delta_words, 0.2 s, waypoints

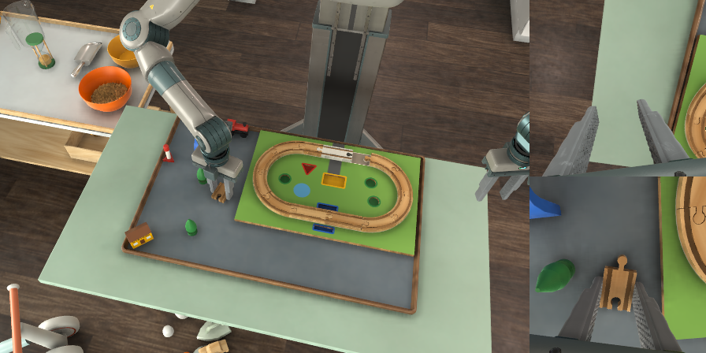R -129 1180 724, 0 100 0, 89 0 -45, 39. L 560 1035 623, 0 100 0, -100 0 -8, 52. Base. Camera 1203, 0 84 55, 100 1 0

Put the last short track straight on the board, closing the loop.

R right 1 up 2 close 39 L right 0 B500500500
